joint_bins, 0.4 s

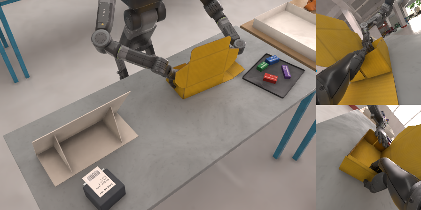R joints 49 36 -64 77 93 -58 -60, 471 -127 37, 1 5 -100, 11 99 5, 13, tips 16 34 122, 21 62 124, 4 63 124, -12 68 121, -28 65 109. L joints 32 26 -37 53 119 -70 -95, 468 119 14, -1 -60 -80, -19 78 -59, 26, tips 48 -106 74, 26 -141 100, 4 -153 102, -18 -145 97, -41 -128 78. Torso joints 393. Base. Camera 1361 -866 1117, -56 39 -73, 56 83 1

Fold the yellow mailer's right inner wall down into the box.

128 128 128 127 127 128 128 0 128 135 126 129 123 127 128 124 127 128 125 127 129 125 128 128 128 128 128 128 128 128 74 128 128 128 128 128 128 128 128 128 128 128 128 129 128 129 128 128 128 128
